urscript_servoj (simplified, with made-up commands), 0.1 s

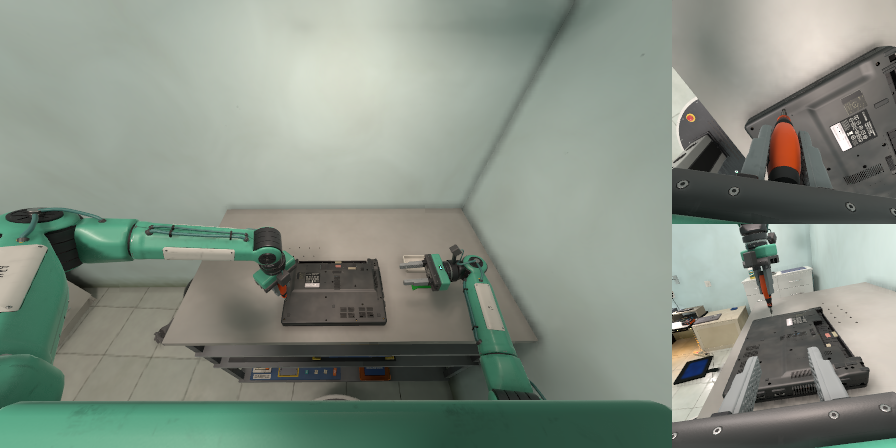R joints 10 18 5 79 -81 99 -90, 525 -228 118, -1 99 -12, 100 1 0, 50. L joints 79 41 -109 114 71 -70 -53, 475 168 122, 0 0 -100, 76 -65 0, 26. Torso joints 767. Base. Head 0 46. Camera 135 -1 759, 69 0 -72, 0 -100 0
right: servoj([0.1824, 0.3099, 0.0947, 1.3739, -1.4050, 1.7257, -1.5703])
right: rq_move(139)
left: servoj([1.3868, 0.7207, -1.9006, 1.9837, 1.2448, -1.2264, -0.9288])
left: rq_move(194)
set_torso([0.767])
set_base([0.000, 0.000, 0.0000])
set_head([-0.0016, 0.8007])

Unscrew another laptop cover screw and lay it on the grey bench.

right: servoj([0.1833, 0.3100, 0.0944, 1.3724, -1.4051, 1.7257, -1.5709])
left: servoj([1.3269, 0.7296, -1.8389, 1.9745, 1.2212, -1.2605, -0.4069])
left: rq_move(255)
set_base([0.000, 0.000, 0.0001])
